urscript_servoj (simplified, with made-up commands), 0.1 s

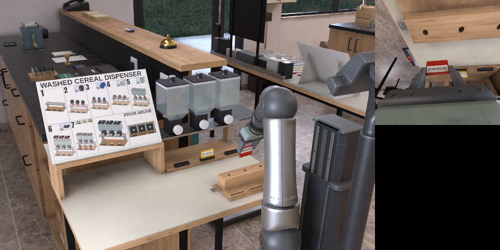R joints 105 11 -17 109 28 37 -51, -192 -487 106, -4 -49 -87, 100 0 -4, 59. Torso joints 243. Base. Camera 719 710 809, -44 -82 -38, -88 47 0
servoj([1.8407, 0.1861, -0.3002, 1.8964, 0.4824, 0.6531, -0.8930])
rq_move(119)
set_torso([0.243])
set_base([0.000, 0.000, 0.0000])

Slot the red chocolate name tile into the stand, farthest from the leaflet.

servoj([1.8536, 0.3047, -0.2699, 1.7690, 0.5317, 0.6315, -0.8995])
rq_move(142)
